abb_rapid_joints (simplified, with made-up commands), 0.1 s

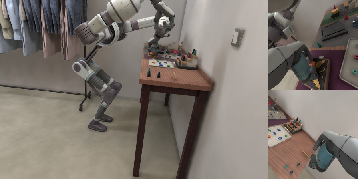R joints -26 95 101 94 104 -91 -11, 612 -582 1171, 1 1 -100, 91 42 1, 8, tips 24 37 133, 26 78 135, 9 54 92. L joints 146 22 -103 116 131 -104 -133, 498 19 913, 0 0 -100, 72 -69 0, 12, tips 24 -35 133, 26 -81 136, 8 -54 90. Torso joints 271. Camera 674 -1746 1270, -16 91 -39, 97 21 9
T_ROB_R: MoveAbsJ [-26.4,95.1,101.1,94.0,104.3,-90.9,-10.7], v10, fine, tool0;
T_ROB_R: g_MoveTo 8.3;
T_ROB_R: Set_thumb [24.4,37.5,133.3];
T_ROB_R: Set_index [26.2,78.5,134.9];
T_ROB_R: Set_middle [8.8,53.9,92.4];
T_ROB_L: MoveAbsJ [145.6,21.7,-102.6,115.6,130.7,-103.9,-133.0], v10, fine, tool0;
T_ROB_L: g_MoveTo 12.4;
T_ROB_L: Set_thumb [23.9,-34.9,133.4];
T_ROB_L: Set_index [25.7,-81.0,135.9];
T_ROB_L: Set_middle [8.4,-54.5,89.7];
Set_torso [270.7];

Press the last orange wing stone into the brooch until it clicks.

T_ROB_R: g_MoveTo 8.9;
T_ROB_R: Set_thumb [24.3,36.8,134.0];
T_ROB_R: Set_index [26.1,78.5,134.9];
T_ROB_R: Set_middle [8.8,54.0,92.5];
T_ROB_L: g_MoveTo 11.9;
T_ROB_L: Set_thumb [24.0,-35.6,133.4];
T_ROB_L: Set_index [25.3,-80.4,135.7];
T_ROB_L: Set_middle [8.4,-54.5,92.7];
